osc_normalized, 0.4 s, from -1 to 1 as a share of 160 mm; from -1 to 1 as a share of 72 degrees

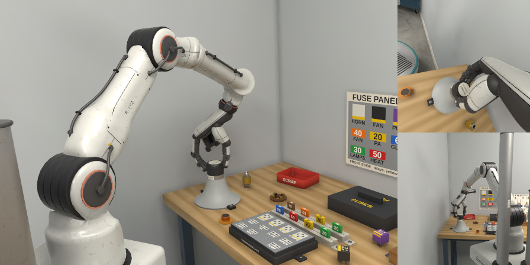R 675 -11 134, 2 -14 -99, -11 98 -15, 50, tips 21 31 176, 34 102 178, 8 103 178, -14 60 80, -31 59 73. Base. Camera -452 -544 536, 86 45 -22, 44 -89 -7

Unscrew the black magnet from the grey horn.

[0.008, 0.008, 0.002, -0.005, 0.011, -0.004, 0.41, -0.011, -0.252, 0.075, 0.010, 0.126, 0.031, -0.006, 0.120, 0.039, 0.000, -0.008, 0.003, 0.000, 0.000, 0.000, 0.000, 0.000, 0.000]
